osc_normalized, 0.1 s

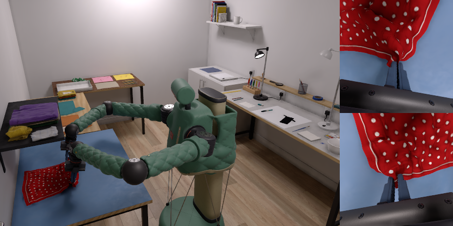R 828 -245 67, 25 0 -97, 97 0 25, 9. L 823 5 65, 25 -1 -97, -97 0 -25, 2. Base. Camera 838 1439 1065, -38 -84 -40, -91 41 0

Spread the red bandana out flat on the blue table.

[-0.067, 0.012, 0.048, -0.003, -0.021, 0.000, 0.92, -0.061, 0.029, 0.051, 0.001, -0.015, -0.001, 0.99, 0.000, 0.000, 0.000]
